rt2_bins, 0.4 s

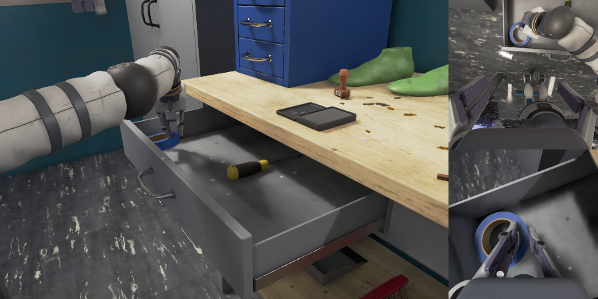R 546 138 795, 20 39 -90, 90 -44 0, 20. L 383 135 1110, 0 0 -100, 0 -100 0, 120. Camera 154 -715 1152, 50 76 -41, 83 -56 -5

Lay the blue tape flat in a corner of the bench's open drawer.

0 127 129 113 128 128 128 234 128 128 128 128 128 128 0
